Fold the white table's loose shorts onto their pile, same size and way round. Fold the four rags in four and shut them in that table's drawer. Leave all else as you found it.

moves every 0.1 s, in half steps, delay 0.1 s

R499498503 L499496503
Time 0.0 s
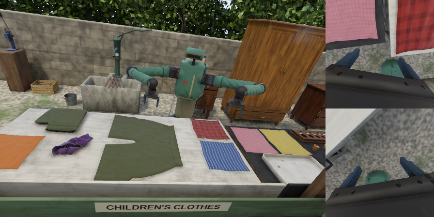C529 R495680581500600500404500527110e431639691 L669663551500600500404500527110e759625639

E509501
E533503
E567506
E600508
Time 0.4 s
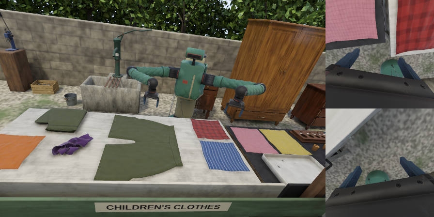C529 R495680581500600500404500527110e431639691 L669663551500600500404500527110e759625639

E624510
E635511
E629511
E609510
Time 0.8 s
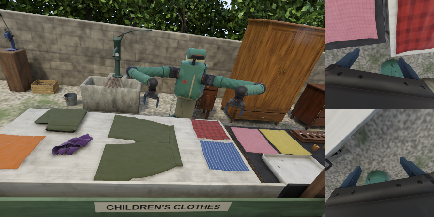C529 R495680581500600500404500527110e431639691 L669663551500600500404500527110e759625639

E575507
hold
hold
hold
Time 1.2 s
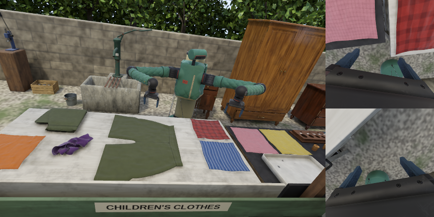C529 R495680581500600500404500527110e431639691 L669663551500600500404500527110e759625639

hold
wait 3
E493499
E474498
E445497
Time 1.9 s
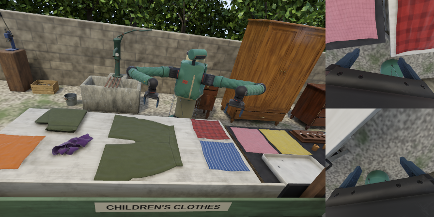C529 R495680581500600500404500527110e431639691 L669663551500600500404500527110e759625639

E412495
E383493
E362492
E349491
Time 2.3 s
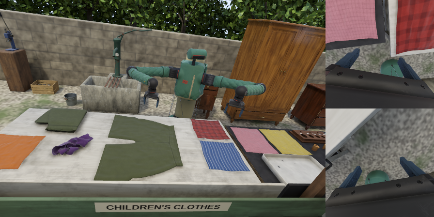C529 R495680581500600500404500527110e431639691 L669663551500600500404500527110e759625639

E348491
E355492
E371493
E399494
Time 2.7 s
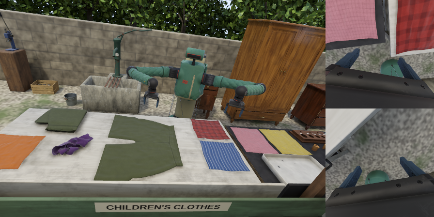C529 R495680581500600500404500527110e431639691 L669663551500600500404500527110e759625639

E432496
hold
hold
hold
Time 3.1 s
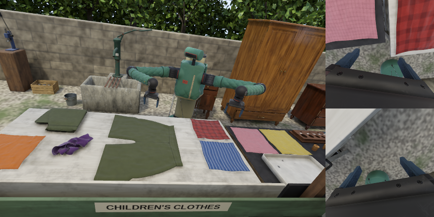C529 R495680581500600500404500527110e431639691 L669663551500600500404500527110e759625639

hold
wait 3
R500496503
R500490503e506498492 L499490501e490494490
R499482501e506490492 L500482503e490486490
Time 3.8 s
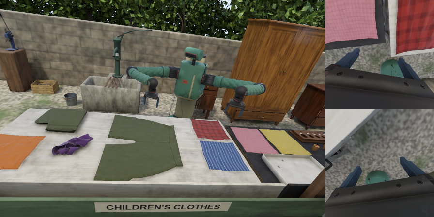C529 R495680581500600500404500527110e431639691 L669663551500600500404500527110e759625639

R499476501e506484492 L499472504e490478490
R499470504e506478489 L499468504e490472490
R500462503e506472489 L497462503e489466489
R499456501e506468489 L499456501e489464489
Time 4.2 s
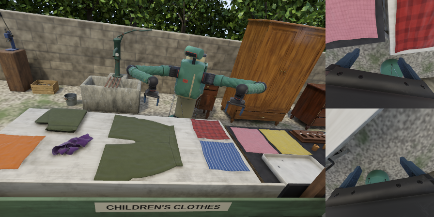C529 R495674582500600500404500527110e431632691 L669657551500600500404500527110e759619639

R499450501e506464489 L499448501e489462489
R499452501e507464490 L500450503e489462489
R500460503e506470489 L500458503e490464490
R500462503e506470489 L500460503e490464490
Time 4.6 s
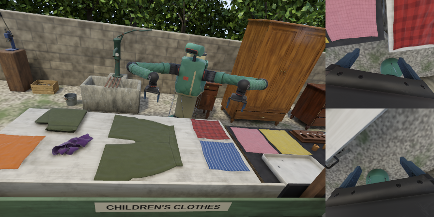C529 R495665581500600500404500527110e432626691 L669648551500600500404500527110e758612639

R499460501e507468490 L497458503e489464489
R499462501e507470490 L497462503e489468489
R499470504e504476490 L500468503e490472487
R499464504e504470490 L500464503e492466489
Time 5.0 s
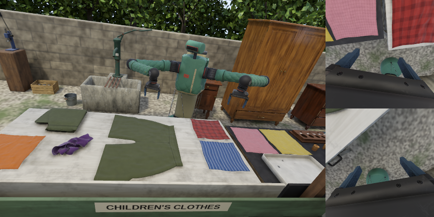C529 R495657581500600500404500527110e432616691 L669640551500600500404500527110e759603639

R499454501e506462489 L497452503e489456489
R499456501e506464489 L497454503e489458489
R500454503e506464489 L497452503e489458489
R500452503e506462489 L500452503e489456489
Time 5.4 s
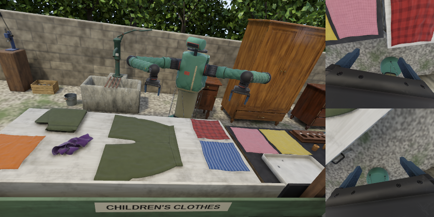C529 R495649581500600500404500527110e431610691 L669632551500600500404500527110e759596639

R500452503e507460490 L500452503e489456489
R497456503e507462490 L500454503e489458489
R497458503e506466489 L497456503e489462489
R499460501e506468489 L497458503e489462489
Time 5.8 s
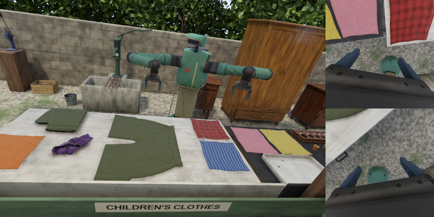C529 R495638581500600500404500527110e431598691 L669621551500600500404500527110e759584639

R500458503e507466487 L497456503e489460489
R499460504e506466489 L499458504e489462489
R499458504e506466489 L500458503e489462489
R500458503e507466487 L500458503e489462489
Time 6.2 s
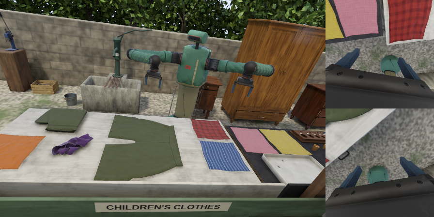C529 R495631581500600500404500527110e431591691 L669614551500600500404500527110e759578639

R499460501e507468487 L497458503e487462487
R499460501e507466487 L497458503e487462487
R497462503e507468487 L499460504e487464487
R499460504e507470487 L500460503e489464489
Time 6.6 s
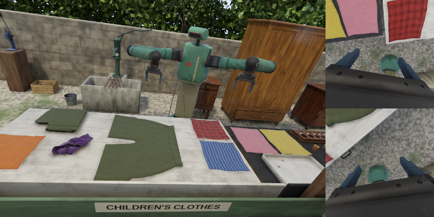C529 R495622581500600500404500527110e431581691 L669605551500600500404500527110e759567639

R499462504e507470487 L499460504e487464487
R500458503e507468487 L497456503e487462487
R499460501e507468487 L497458503e487462487
R499460501e507468487 L500460503e487462487
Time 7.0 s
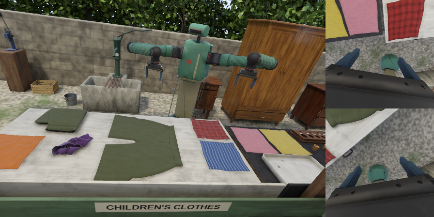C529 R495615581500600500404500527110e431575691 L669598551500600500404500527110e759561639

R499462504e507468487 L500460503e487464487
R499460504e507468487 L499458504e487464487
R499460504e507470487 L499460504e487464487
R499460501e507468487 L497460503e487464487
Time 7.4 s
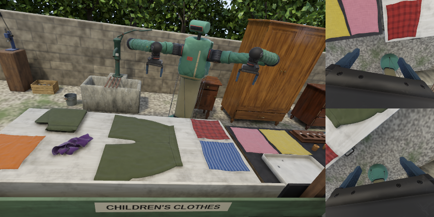C529 R495606581500600500404500527110e431565691 L669588551500600500404500527110e759551640

R499462501e509468486 L497460503e486464486
R499462504e507470487 L499460504e486466486
R499464504e507472487 L499462504e487466487
R499466504e507472487 L499464504e487466487
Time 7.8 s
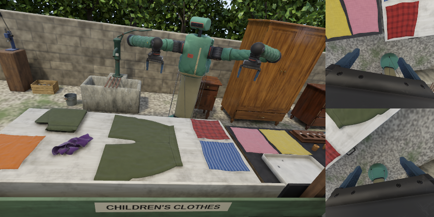C529 R495599581500600500404500527110e431559691 L669582551500600500404500527110e759546639

R500472503e507474487 L497470503e489468486
R499476501e507478487 L499476501e489470486
R497486503e507490487 L500484503
R499492504 L499492504
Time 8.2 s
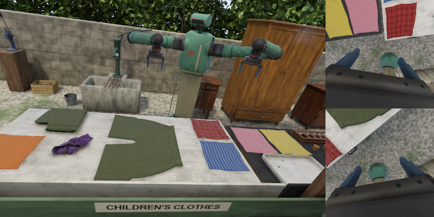C529 R495593581500600500404500527110e431552691 L669575551500600500404500527110e759538640

hold
hold
hold
hold
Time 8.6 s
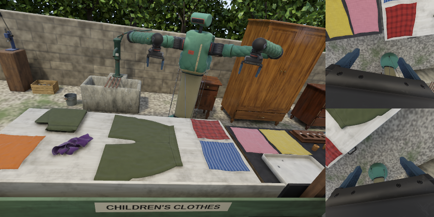C529 R495592581500600500404500527110e431552691 L669575551500600500404500527110e759538640

E504509
E516533
E531564
E543591
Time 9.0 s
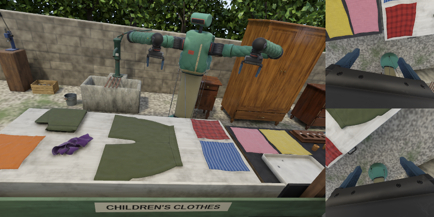C529 R495592581500600500404500527110e431552691 L669575551500600500404500527110e759538640

E547600
E541586
E527556
hold
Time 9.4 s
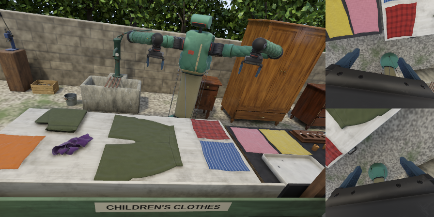C529 R495592581500600500404500527110e431552691 L669575551500600500404500527110e759538640

hold
hold
hold
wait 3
B501499500
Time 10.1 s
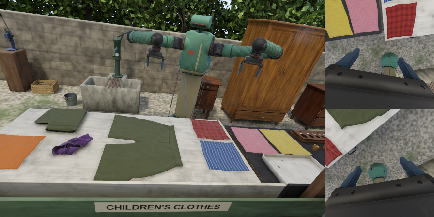C529 R495592581500600500404500527110e431552691 L669575551500600500404500527110e759538640

B502497501
B504494502
B506492503
B508489503
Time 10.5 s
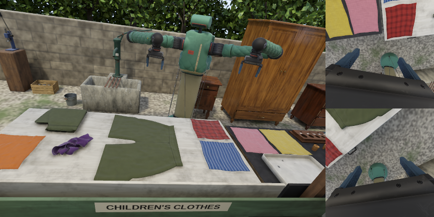C529 R494592581500600500404500527110e430552690 L669575551500600500404500527110e758538639

R497500502 B510487504
B512485505
B513483505
B514481506
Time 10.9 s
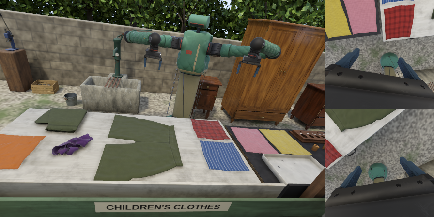C529 R489592576500600500403500526110e422552684 L664575548500600500403500526110e751538638

B516478507
B518476507
B520474508
B521473508
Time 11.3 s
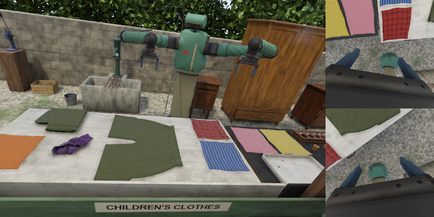C529 R483592570500600500403500524110e415552677 L658575546500600500403500524110e744538637

B523470509
B523469509
B524468510
B527466511
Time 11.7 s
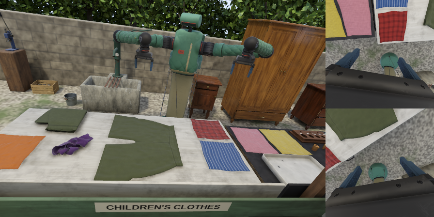C529 R471593559500600500402500521110e399552663 L648575540500600500402500521110e730538635

B528464511
B528462511
B529461512
B530461512
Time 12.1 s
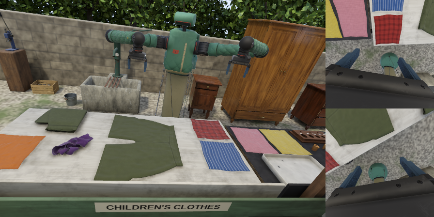C529 R462592549500600500402500518110e388552652 L639575535500600500402500518110e719538632

B531459512
B531459513
B532458513
B532459513
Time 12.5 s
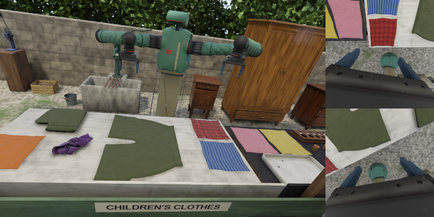C529 R448592534500600500401500514110e368552631 L625575528500600500401500514110e700538627

B532458513
B534456513
B534456513
B533457514
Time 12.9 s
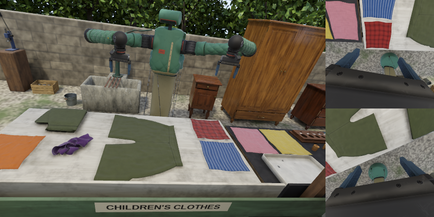C529 R438592521500600500401500510110e356552618 L615575521500600500401500510110e688538623

B533457514
B533457513
B532458513
B532459513
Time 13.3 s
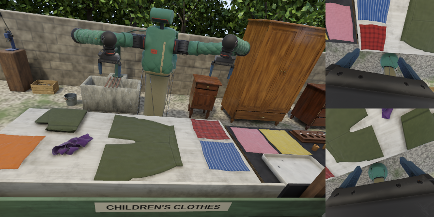C529 R424592503500600500400500506110e336552594 L601575511500600500400500506110e668538616

B531459512
B531459512
B530460513
B529462512
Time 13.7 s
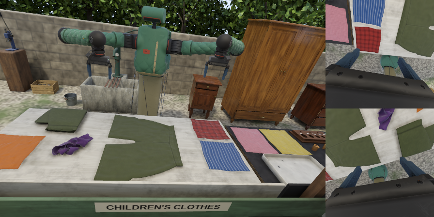C529 R413592487500600500400500502110e322552575 L590575502500600500400500502110e652538611

B529463511
B528463511
B526466511
B526467511
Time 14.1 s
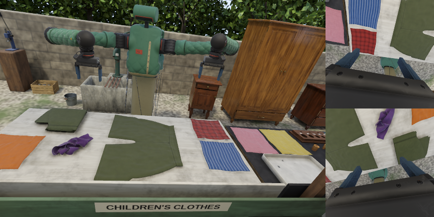C529 R404593473500600500400500498110e311552558 L580575494500600500400500498110e639538605

B525468510
B523469509
B521471509
B520474508
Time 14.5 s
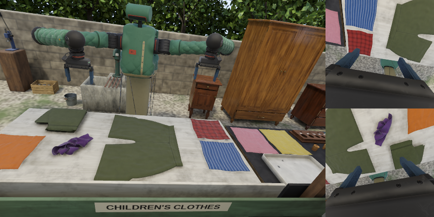C529 R397592461500600500400500495110e301552543 L572575487500600500400500495110e628538599

B519475507
B517477507
B516479507
B514482506
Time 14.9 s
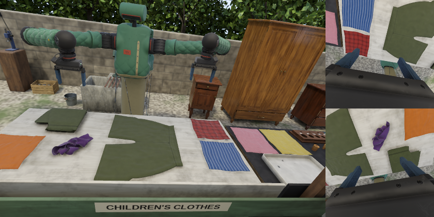C529 R391592451500600500400500493110e294552532 L566575482500600500400500493110e620538595

B512484505
B511486504
B509489504
B507491503
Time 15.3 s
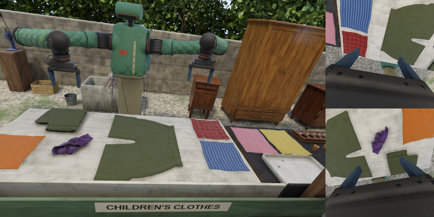C529 R388592445500600500400500492110e290552525 L562575478500600500400500492110e615538593

B505493502
B503495501
hold
hold
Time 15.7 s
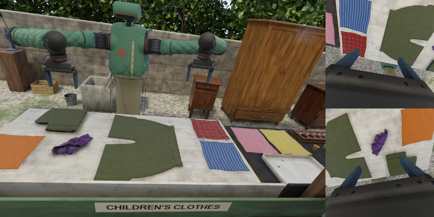C529 R387592443500600500400500491110e288552523 L561575476500600500400500491110e613538592

hold
hold
hold
hold
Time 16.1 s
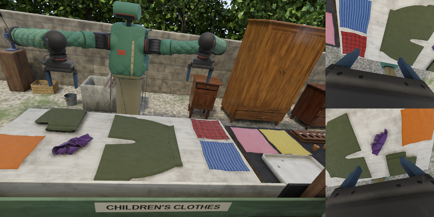C529 R387592443500600500400500491110e289552523 L561575477500600500400500491110e613538591

hold
hold
hold
hold
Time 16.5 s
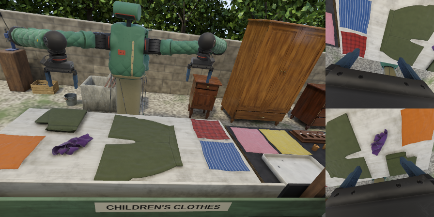C529 R387592443500600500400500491110e288552523 L561575476500600500400500491110e613538591

B502503500
B507509500
B513516501
B519522501
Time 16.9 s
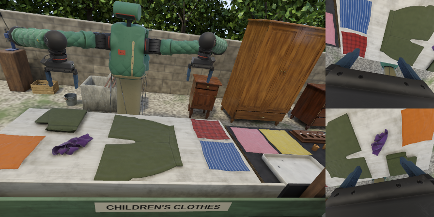C529 R389592441500600500400500491110e293552520 L563574475500600500400500491110e617538589

B523527501
B525530501
B524529501
B523527502
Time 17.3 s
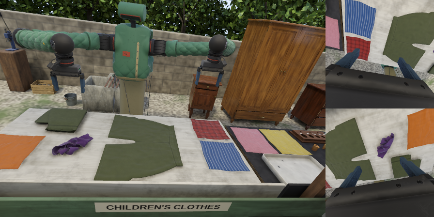C529 R401593432500600500400500491110e303552512 L575576467500600500400500491110e627538582

B520523502
B514516501
B508510500
hold
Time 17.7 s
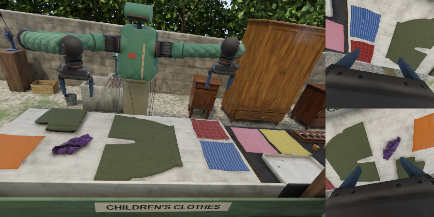C529 R413592426500600500400500490110e313552505 L587575460500600500400500490110e638538576

hold
hold
hold
hold
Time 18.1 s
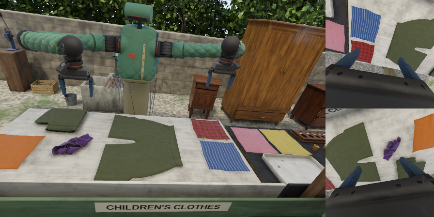C529 R413592426500600500400500490110e314552504 L587574460500600500400500490110e639538575

hold
hold
hold
hold
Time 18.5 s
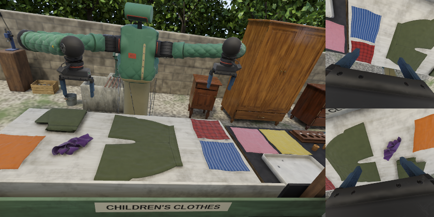C529 R414592425500600500400500490110e315552504 L588575460500600500400500490110e639538575

L497496505 E506500
R498498502 L498498502 E521500
E535500
E535500
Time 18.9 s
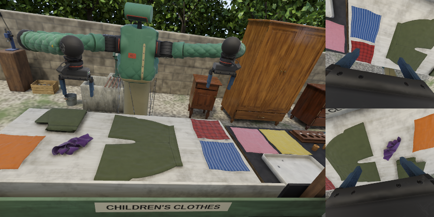C529 R413592425500600500400500490110e315552504 L587575460500600500400500490110e639538575

hold
hold
hold
hold
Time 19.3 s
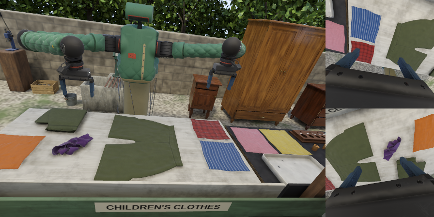C529 R414592425500600500400500490110e315552504 L587575460500600500400500490110e639538575

hold
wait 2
R500512520500492500497 L490512510500508500497
R504528542500484500493 L480532520500516500493
R506540560500476500500 L472550530500524500500
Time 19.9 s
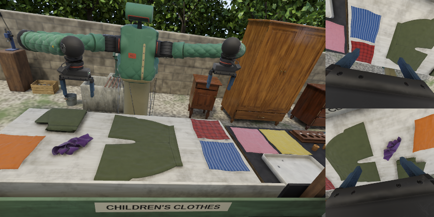C529 R414595428500600500401500486105e313553505 L586578461500600500400500495106e640540576

R508546568500470500495 L466556534500530500495
R510554574500468500500e488528508 L466562538500532500500
R510554574500470498495e490524508 L466564536500530500495
R510554574502470498500 L466564536500530500500e502520498
